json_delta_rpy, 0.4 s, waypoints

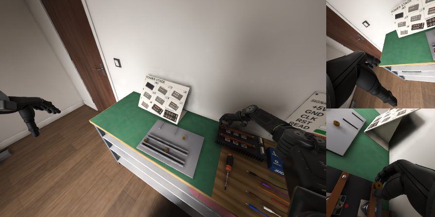R 577 -493 85, 0 0 -100, 82 57 0, 16, tips 13 23 105, 20 52 106, 5 52 106, -9 34 56, -18 32 50. L 425 331 404, 0 0 -100, -100 0 0, 81, tips 13 10 103, 18 -89 104, 3 -90 105, -11 -90 102, -24 -88 86. Base. Camera 137 -12 665, 75 -10 -65, -13 -99 0

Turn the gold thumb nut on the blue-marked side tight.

{"right": {"position": {"x": 0.2, "y": 0.1, "z": -0.3}, "grip": 0.00, "thumb": {"thumb_x": 0.9, "thumb_y": 12.6, "thumb_z": -4.0}, "index": {"index_x": -0.9, "index_y": -4.1, "index_z": -1.6}, "middle": {"middle_x": 0.0, "middle_y": -6.2, "middle_z": -2.9}, "ring": {"ring_x": 0.0, "ring_y": 0.0, "ring_z": -2.0}, "little": {"little_x": 1.0, "little_y": 1.0, "little_z": -2.0}}, "left": {"position": {"x": 0.5, "y": 0.2, "z": -0.2}}, "base": {"forward": 0.0, "left": -0.1, "turn_left": 0.0}}
